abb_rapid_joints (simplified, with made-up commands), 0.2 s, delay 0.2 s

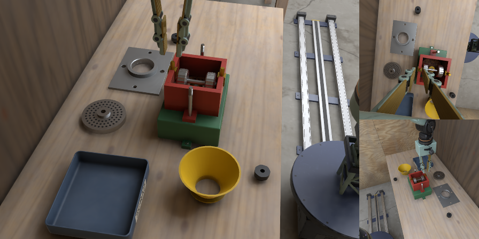R joints -23 33 107 -1 40 -66, 704 274 1041, 1 -1 -100, -100 0 -1, 28. Torso joints 164. Camera 543 1009 1555, 13 -69 -72, -98 -19 1
MoveAbsJ [-22.5,33.0,107.3,-1.3,39.5,-66.4], v10, fine, tool0;
g_MoveTo 27.8;
Set_torso [164.0];

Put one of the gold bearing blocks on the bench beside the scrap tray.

MoveAbsJ [-22.3,33.3,107.1,-0.1,39.8,-67.6], v30, fine, tool0;
